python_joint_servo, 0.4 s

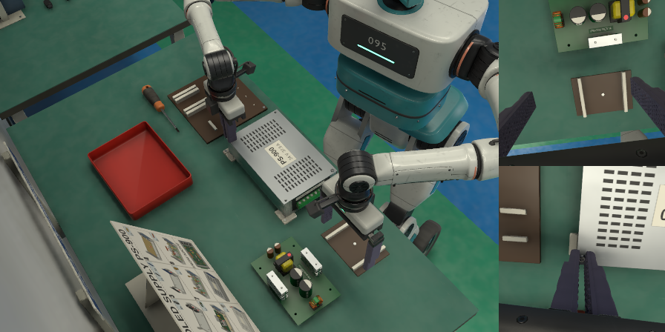R joints 91 57 -89 114 -89 91 76, 415 -251 84, 0 0 -100, 33 95 0, 8. L joints 112 34 -106 84 -72 89 -148, 519 192 167, 0 0 -100, -25 -97 0, 128. Torso joints 306. Base. Camera 1035 475 1267, -40 -43 -81, -65 75 -8
right.servo_j([1.594, 0.999, -1.558, 1.994, -1.549, 1.595, 1.327])
right.gripper.move(0.008)
left.servo_j([1.954, 0.594, -1.847, 1.460, -1.249, 1.552, -2.580])
left.gripper.move(0.128)
torso.move(0.306)
base.move(0.000, 0.000, 0.000)

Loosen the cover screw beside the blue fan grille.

right.servo_j([1.590, 1.001, -1.552, 1.996, -1.545, 1.601, 0.359])
right.gripper.move(0.000)
left.servo_j([1.955, 0.594, -1.847, 1.460, -1.249, 1.553, -2.579])
